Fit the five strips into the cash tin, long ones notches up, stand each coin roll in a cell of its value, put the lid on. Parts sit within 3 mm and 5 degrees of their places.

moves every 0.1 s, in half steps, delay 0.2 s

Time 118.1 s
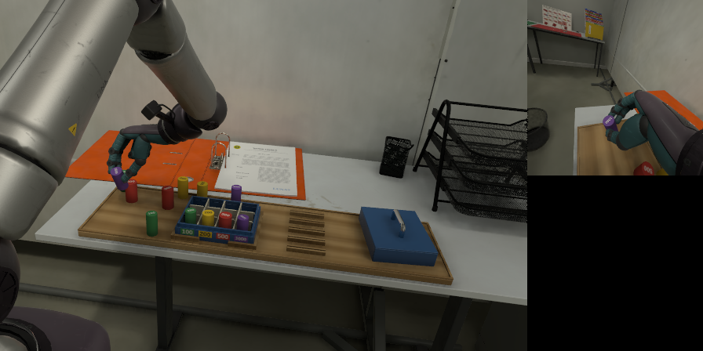C526 R431604451456587477428481566017t515530624i524562626m506560625r490543556l478542551e458509382

R476512484465520524500
R479520485465520524500
R482524485464520522500
R485530488466518521500
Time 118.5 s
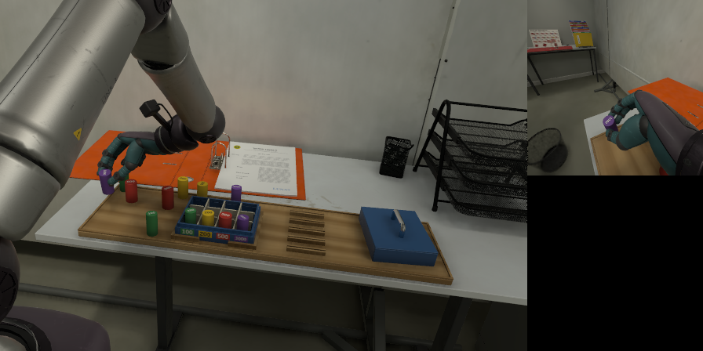C526 R427605448441574466439487578017t515530624i524562626m506560625r490543556l478542551e460513384

R489534490467518523500
R493540493472516519500
R497548495481512511500
R500542496491506505500
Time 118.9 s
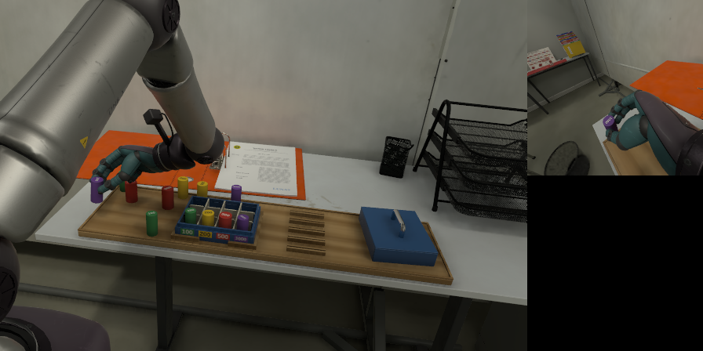C526 R424610446429557460449496586017t515530624i524562626m506560625r490543556l478542551e462519388

R501526497
hold
hold
hold
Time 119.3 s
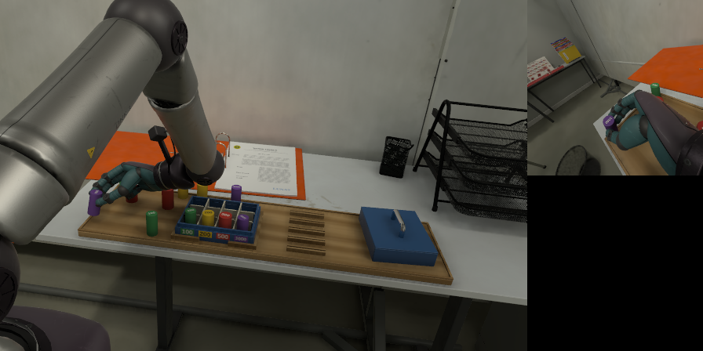C526 R423616445425552460452500588017t515530624i524562626m506560625r490543556l478542551e463524390

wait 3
R499500498502500496500
R499504498506500487500
R499506498509498480500
R499506498510498478500
R497508499511498477500
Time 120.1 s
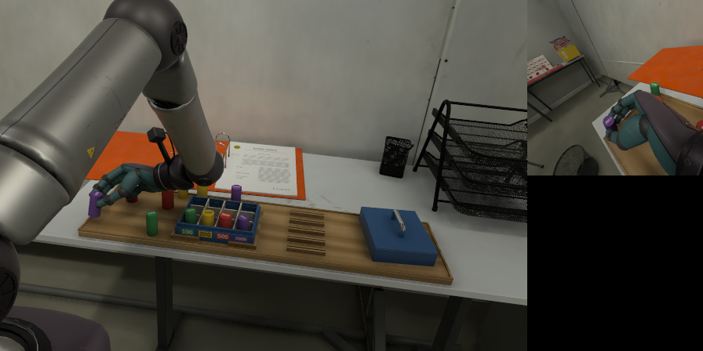C526 R423617445427556461452500588017t515530624i524562626m506560625r490543556l478542551e461522389

R498508501511500479500
R500510500508500486500
R499512498505500492500
R501512497
